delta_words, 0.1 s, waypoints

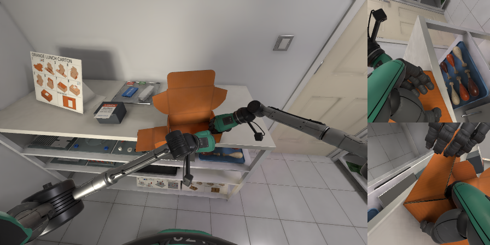R 166 505 440, -7 92 39, -98 0 -19, 3, tips 15 41 124, 21 60 124, 5 59 124, -12 59 121, -28 63 109. L 73 468 330, -8 82 56, -99 1 -14, 32, tips 15 -23 124, 21 -70 125, 4 -70 125, -12 -71 121, -28 -73 109. Base. Head 3 43. Camera 1426, 0 70 71, 100 0 0

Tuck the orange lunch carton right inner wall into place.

R right 1 down 4 near 1 cw 1 tipright 1 close 3t506528485i500485494m500493496r500496499l501501500 L left 1 away 10 tipnear 1 open 1t500500500l500500500 B500500500 E497498
